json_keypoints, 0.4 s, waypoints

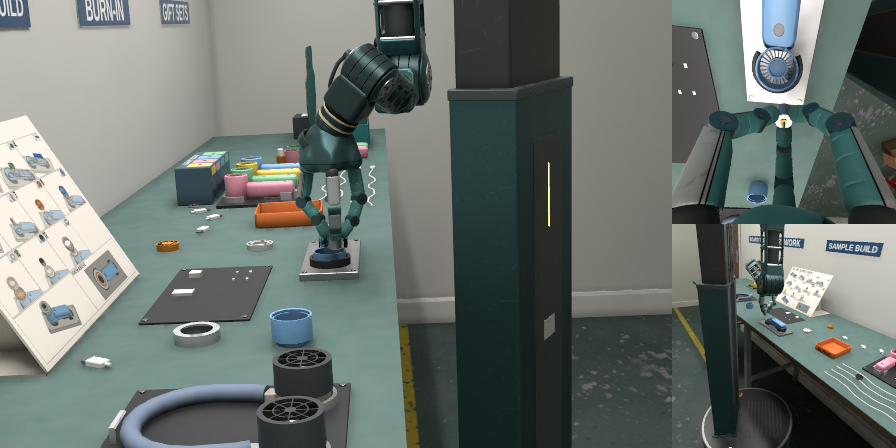R 79 214 75, -1 0 -100, -99 -10 1, 12, tips 0 -15 151, 12 7 152, -13 7 151. Base. Camera -670 1327 379, 54 -81 -21, -84 -55 -5
{"arm": {"points": [79.9, 214.1, 195.3, 94.9, 216.1, 75.2, 62.9, 212.8, 75.4], "thumb": [0.0, -14.5, 150.9], "index": [12.4, 7.1, 151.5], "middle": [-12.5, 7.2, 151.1]}, "base": [0.0, 0.0, 0.000]}

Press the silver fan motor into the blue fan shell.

{"arm": {"points": [112.9, 184.2, 190.4, 139.4, 185.2, 70.3, 85.4, 184.5, 70.5], "thumb": [0.0, 16.4, 129.0], "index": [-26.1, -15.6, 114.0], "middle": [25.4, -14.9, 115.0]}, "base": [0.1, 0.0, 0.001]}
